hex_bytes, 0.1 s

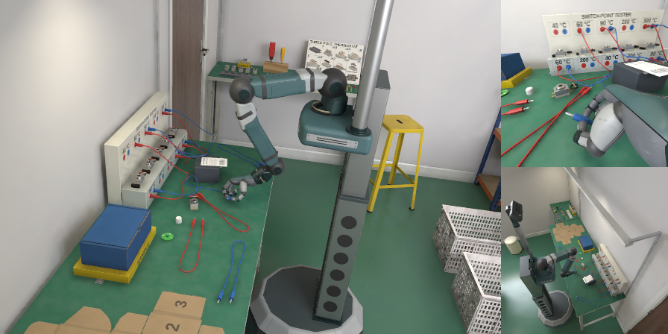R -6 1005 1589, -39 72 -58, -83 0 56, 2, tips 18 34 106, 19 58 108, 6 45 64. Base. Camera 1824, 4 47 88, 100 -8 0

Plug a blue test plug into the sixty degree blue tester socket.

8097FF7F7800800800FFF800800800800800800800800800800800800
